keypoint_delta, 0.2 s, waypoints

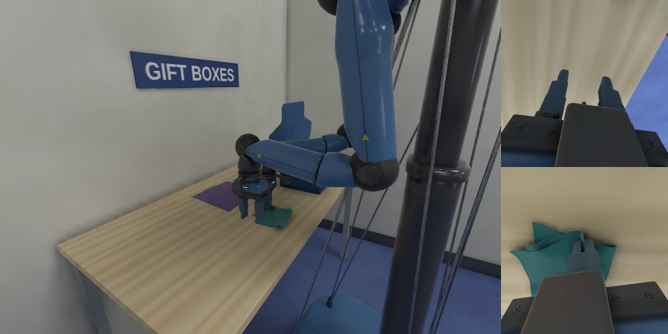R 52 448 854, 0 100 0, 40 0 92, 3. L -11 373 649, 0 100 0, 84 0 -55, 44. Base. Camera 471, -1 31 95, 100 4 0

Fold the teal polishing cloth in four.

R500499500498501496502501504 L500500500
